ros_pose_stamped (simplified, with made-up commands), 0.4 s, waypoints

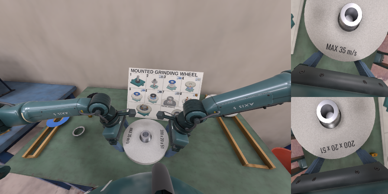R 345 -58 69, 0 27 -96, 100 1 0, 97. L 341 134 71, 2 -26 -97, -100 -2 -1, 97. Base. Camera 115 11 497, 78 9 -62, 12 -99 0
right_pose: {position: {x: 0.3445, y: -0.0580, z: 0.0687}, orientation: {x: -0.697, y: -0.704, z: -0.096, w: 0.097}}
right_gripper: {position: 0.0969}
left_pose: {position: {x: 0.3415, y: 0.1337, z: 0.0706}, orientation: {x: 0.709, y: -0.693, z: 0.098, w: 0.088}}
left_gripper: {position: 0.0968}
base: {forward: 0.0000, left: 0.0000, turn_left: 0.000}

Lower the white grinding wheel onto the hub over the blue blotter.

right_pose: {position: {x: 0.3462, y: -0.0491, z: 0.0538}, orientation: {x: -0.698, y: -0.700, z: -0.111, w: 0.102}}
right_gripper: {position: 0.0961}
left_pose: {position: {x: 0.3386, y: 0.1246, z: 0.0534}, orientation: {x: 0.702, y: -0.697, z: 0.109, w: 0.098}}
left_gripper: {position: 0.0960}
base: {forward: 0.0000, left: -0.0001, turn_left: 0.000}
